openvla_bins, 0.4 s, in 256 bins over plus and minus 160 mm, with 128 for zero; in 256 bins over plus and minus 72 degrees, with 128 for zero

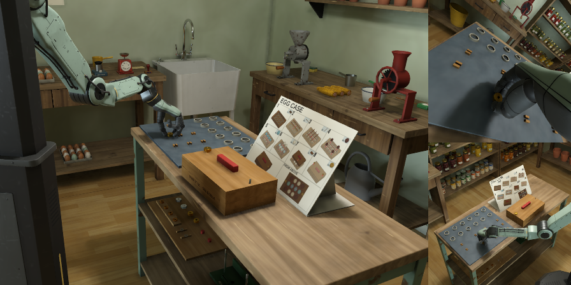R -197 -44 1832, -4 93 37, 96 -7 28, 21, tips 20 37 148, 31 77 149, 8 77 150, -13 49 76. Base. Camera 674, 4 -93 -37

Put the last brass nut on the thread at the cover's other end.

133 83 103 128 128 128 11 128 132 127 127 126 128 128 127 127 128 129 125 128 128 128
